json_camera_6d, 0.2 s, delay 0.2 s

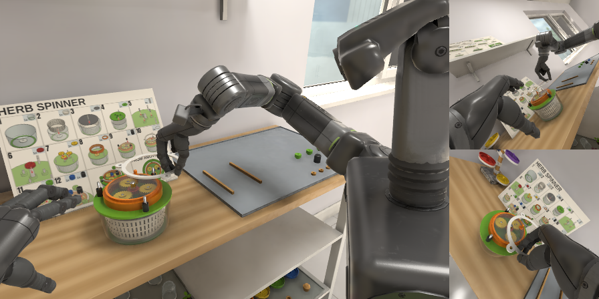R -115 44 663, -6 90 42, -87 -26 42, 4, tips 15 37 125, 24 56 126, 7 56 126, -10 42 56, -22 42 51. L -231 128 408, 10 29 95, -12 95 -27, 96, tips 15 12 123, 21 -106 124, 4 -106 125, -13 -107 122, -28 -104 102. Base. Camera 467, 2 -91 -40
{"right": {"position": [-0.115, 0.044, 0.663], "rotation": [-0.492, 0.340, -0.801, -0.868, -0.257, 0.425], "gripper": 0.004, "thumb": [0.015, 0.037, 0.125], "index": [0.024, 0.056, 0.126], "middle": [0.007, 0.056, 0.126], "ring": [-0.010, 0.042, 0.056], "little": [-0.022, 0.042, 0.051]}, "left": {"position": [-0.231, 0.128, 0.408], "rotation": [0.987, 0.085, -0.133, -0.120, 0.954, -0.274], "gripper": 0.096, "thumb": [0.015, 0.012, 0.123], "index": [0.021, -0.106, 0.124], "middle": [0.004, -0.106, 0.125], "ring": [-0.013, -0.107, 0.122], "little": [-0.028, -0.104, 0.102]}, "base": [0.000, 0.000, 0.000]}

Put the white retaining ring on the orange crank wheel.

{"right": {"position": [-0.156, 0.066, 0.631], "rotation": [-0.492, 0.339, -0.802, -0.868, -0.263, 0.422], "gripper": 0.000, "thumb": [0.017, 0.054, 0.118], "index": [0.022, 0.047, 0.122], "middle": [0.006, 0.047, 0.122], "ring": [-0.010, 0.042, 0.056], "little": [-0.022, 0.042, 0.051]}, "left": {"position": [-0.232, 0.128, 0.408], "rotation": [0.987, 0.085, -0.134, -0.119, 0.955, -0.273], "gripper": 0.096, "thumb": [0.015, 0.012, 0.123], "index": [0.021, -0.106, 0.124], "middle": [0.004, -0.106, 0.125], "ring": [-0.013, -0.107, 0.122], "little": [-0.028, -0.104, 0.102]}, "base": [0.000, 0.000, 0.000]}
